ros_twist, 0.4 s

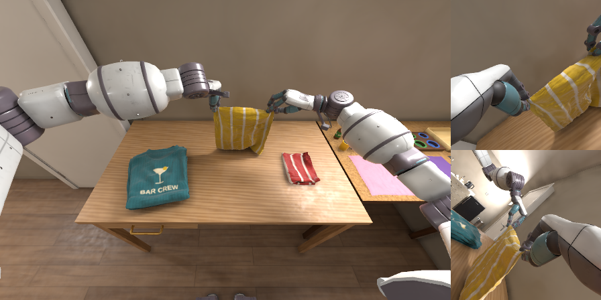R 734 -205 1110, 39 63 -67, 6 71 70, 0, tips 19 50 153, 31 63 155, 5 60 155. L 734 46 1121, 21 -4 -98, -96 18 -21, 0, tips 18 -51 153, 31 -61 154, 5 -61 154. Base. Head 0 49. Camera 106 0 1546, 66 0 -75, 0 -100 0

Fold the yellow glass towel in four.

right_twist: {linear: {x: -0.127, y: 0.000, z: -0.086}, angular: {x: -0.05, y: 0.02, z: 0.02}}
right_gripper: {position: 0.000}
right_thumb: {thumb_x: 0.000, thumb_y: 0.000, thumb_z: 0.000}
right_index: {index_x: 0.000, index_y: 0.000, index_z: 0.000}
right_middle: {middle_x: 0.000, middle_y: 0.000, middle_z: 0.000}
left_twist: {linear: {x: -0.127, y: -0.001, z: -0.083}, angular: {x: 0.02, y: 0.18, z: 0.00}}
left_gripper: {position: 0.000}
left_thumb: {thumb_x: 0.000, thumb_y: 0.000, thumb_z: 0.000}
left_index: {index_x: 0.000, index_y: 0.000, index_z: 0.000}
left_middle: {middle_x: 0.000, middle_y: 0.000, middle_z: 0.000}
cmd_vel: {linear: {x: 0.000, y: 0.000}, angular: {z: 0.000}}
head: {pan: 0.00, tilt: 0.00}
